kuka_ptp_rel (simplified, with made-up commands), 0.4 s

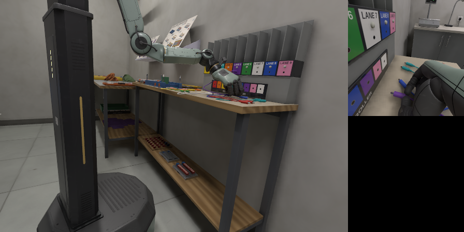R joints 33 12 80 -37 -61 99, 539 -420 858, 46 -20 -86, -39 -92 0, 0, tips 22 44 129, 25 67 131, 8 53 80, -14 50 71. Torso joints 751. Base. Camera -310 -827 934, 69 69 -23, 72 -69 7

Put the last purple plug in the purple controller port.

PTP_REL {A1 1.34, A2 -0.18, A3 3.73, A4 6.37, A5 2.59, A6 -10.72}
SET_thumb({thumb_x 0.0, thumb_y 1.0, thumb_z 0.0})
SET_index({index_x -0.2, index_y -1.1, index_z 0.0})
SET_middle({middle_x 0.0, middle_y 1.3, middle_z -3.2})
SET_ring({ring_x 0.0, ring_y 0.8, ring_z -1.5})
